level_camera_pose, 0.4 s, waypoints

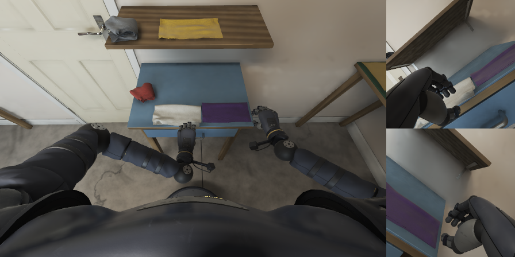R 285 588 370, -5 82 57, -8 -57 82, 22, tips 15 29 124, 21 65 125, 4 65 125, -13 66 121, -28 68 109. L -6 631 318, 5 75 66, -5 66 -75, 26, tips 15 -27 124, 21 -67 126, 4 -67 125, -13 -68 122, -28 -70 109. Base. Head 0 62. Camera 1477, 0 88 47, 100 0 0
R571647342495582557492443582022t500500500i500500500m500500500r500500500l500500500 L498658329505575566495566425026t500500500i500500500m500500500r500500500l500500500 B500500500 E500500

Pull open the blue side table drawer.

Ri500501500 L500670327502575567498567425026
